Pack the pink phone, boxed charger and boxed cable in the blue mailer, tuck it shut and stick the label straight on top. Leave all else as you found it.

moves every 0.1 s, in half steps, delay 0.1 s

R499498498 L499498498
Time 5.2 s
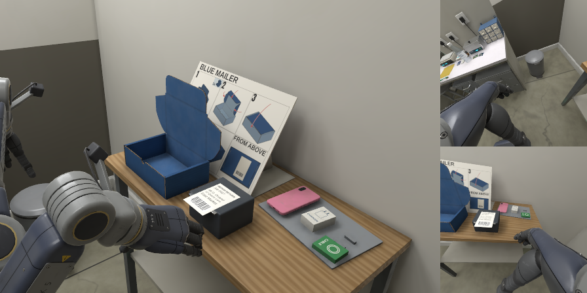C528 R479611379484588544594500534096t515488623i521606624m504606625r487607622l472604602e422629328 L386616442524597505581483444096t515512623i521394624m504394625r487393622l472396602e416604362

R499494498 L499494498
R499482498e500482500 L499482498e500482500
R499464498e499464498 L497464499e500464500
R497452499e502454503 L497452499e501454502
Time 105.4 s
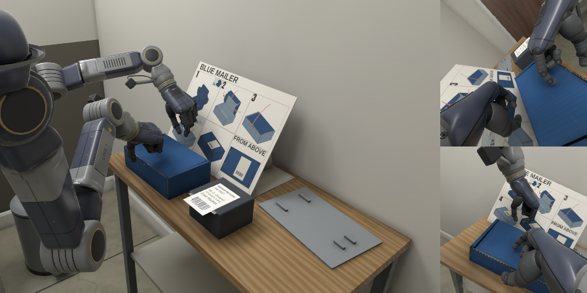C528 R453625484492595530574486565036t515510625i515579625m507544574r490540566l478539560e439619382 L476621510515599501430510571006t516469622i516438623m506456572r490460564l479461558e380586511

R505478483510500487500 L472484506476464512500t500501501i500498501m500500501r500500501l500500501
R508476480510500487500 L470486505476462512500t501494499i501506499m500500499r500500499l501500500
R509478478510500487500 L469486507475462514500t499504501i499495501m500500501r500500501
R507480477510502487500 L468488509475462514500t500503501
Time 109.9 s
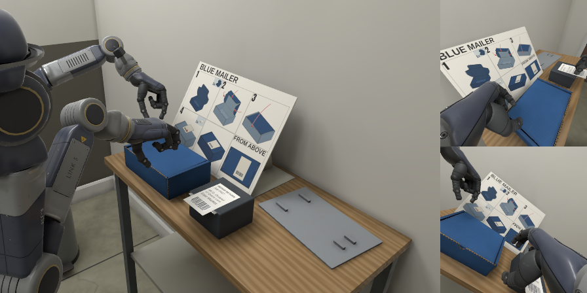C528 R469610452524594525571466562059t515513624i523588625m506586625r490540566l478539560e425620363 L455611515509587451401500483015t515475624i515432625m506456575r490460566l479461559e358594508

R528514429505504487500t500509500i500488500m500488500e390472429
R526516429512502485500t500508500i500488500m500488500e379452420
R524520432513502484500t500507500i500488500m500489500
R523524440514502482500t500502500i500495500m500495500
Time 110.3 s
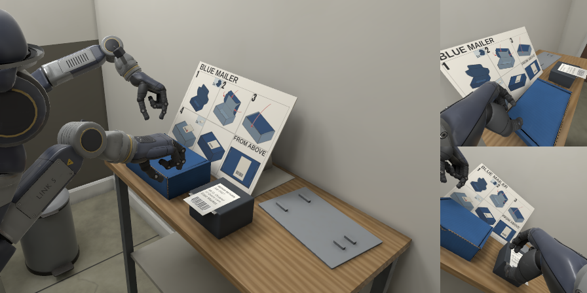C528 R475613437533590528569457558031t515525624i523572625m506571625r490540566l478539560e406614350 L455611515509587451401500483015t515475624i515432625m506456575r490460566l479461559e358594508

R520526450517502479500t500502500i500496500m500496500
R516526459520502476500t501505499i500497500m500497499r500500499l501500499
R509526465521500474500t500502500i500498500m500498500r500501500l501500500
R507526472522500472500t501505499i500497499m500497499r500501499l500500499
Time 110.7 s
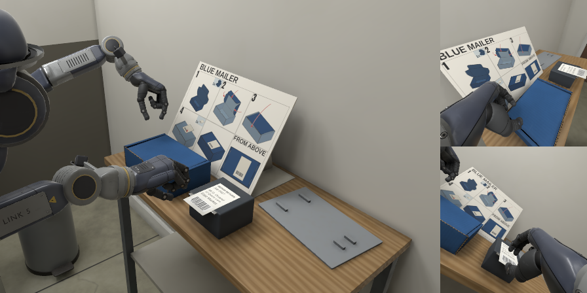C528 R480618427547580538561439550021t515529624i523566625m506565625r490540566l479539559e389599338 L455611515509587451401500483015t515475624i515432625m506456575r490460566l479461559e359594508

R504526478524500473500t500498500i501500500m501500500r500500501l500500501
R503526482524500473500m500501500
R507524483521500474500i500501501
R514526491514500480500
